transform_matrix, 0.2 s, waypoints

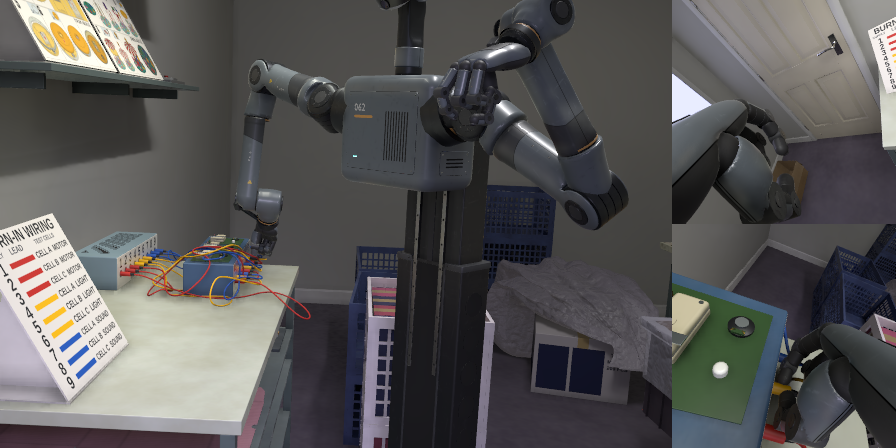R 36 -603 858, 24 -17 -96, -78 -61 -9, 0, tips 15 37 107, 25 57 111, 6 44 67, -13 42 59. L 390 440 1298, 20 -2 -98, -97 11 -20, 10, tips 18 -28 107, 26 -65 109, 6 -44 75, -13 -40 67. Base. Camera 1235 1111 1307, -66 -74 -16, -75 66 4
right matrix: 0.571 -0.784 0.244 0.036 -0.772 -0.614 -0.166 -0.603 0.280 -0.094 -0.955 0.858; gripper: 0.000; thumb: 0.015 0.037 0.107; index: 0.025 0.057 0.111; middle: 0.006 0.044 0.067; ring: -0.013 0.042 0.059
left matrix: -0.109 -0.974 0.201 0.390 -0.994 0.106 -0.023 0.440 0.001 -0.202 -0.979 1.298; gripper: 0.010; thumb: 0.018 -0.028 0.107; index: 0.026 -0.065 0.109; middle: 0.006 -0.044 0.075; ring: -0.013 -0.040 0.067
base: 0.000 0.000 0.000

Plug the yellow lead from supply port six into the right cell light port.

right matrix: 0.578 -0.777 0.250 0.045 -0.766 -0.622 -0.163 -0.605 0.282 -0.097 -0.954 0.857; thumb: 0.020 0.051 0.099; index: 0.023 0.039 0.098; middle: 0.006 0.044 0.066
left matrix: -0.109 -0.974 0.199 0.392 -0.994 0.106 -0.023 0.440 0.002 -0.200 -0.980 1.297; thumb: 0.017 -0.028 0.107; index: 0.025 -0.065 0.108; middle: 0.006 -0.044 0.074; ring: -0.013 -0.040 0.066
